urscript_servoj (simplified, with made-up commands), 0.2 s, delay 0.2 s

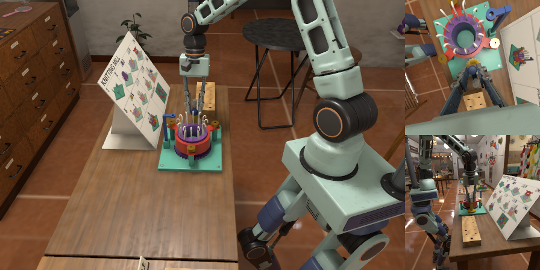R joints 77 32 19 98 -1 58 -129, 287 -396 973, 8 19 -98, 94 -35 1, 26. Torso joints 378. Base. Camera 532 463 1573, -24 -74 -63, -95 30 0
servoj([1.3397, 0.5661, 0.3347, 1.7169, -0.0156, 1.0120, -2.2448])
rq_move(207)
set_torso([0.378])
set_base([0.000, 0.000, 0.0000])

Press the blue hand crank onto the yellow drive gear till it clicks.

servoj([1.3312, 0.5514, 0.3311, 1.7288, -0.0238, 1.0013, -2.2336])
rq_move(185)
